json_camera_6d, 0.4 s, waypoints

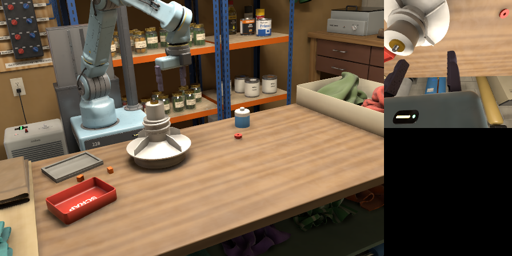R -33 -146 1153, 8 93 36, 81 -27 52, 72. Base. Camera 521, -6 -93 -37
{"arm": {"position": [-0.033, -0.146, 1.153], "rotation": [-0.579, -0.250, 0.776, 0.812, -0.266, 0.520], "gripper": 0.072}, "base": [0.000, 0.000, 0.000]}

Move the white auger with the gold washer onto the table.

{"arm": {"position": [-0.088, -0.136, 1.125], "rotation": [-0.420, -0.299, 0.857, 0.905, -0.211, 0.370], "gripper": 0.072}, "base": [0.000, 0.000, 0.000]}
